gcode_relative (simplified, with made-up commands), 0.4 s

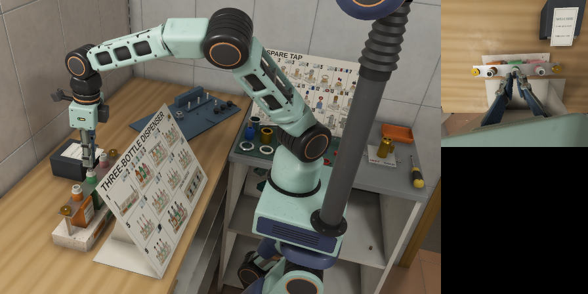R 564 175 1054, 8 3 -100, 30 -95 0, 11. Base. Camera -11 902 1722, 23 -79 -57, -95 -32 7

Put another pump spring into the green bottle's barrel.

G91 G1 X1.0 Y-0.9 Z-1.4 A0.0 B0.0 C0.0 S0.3
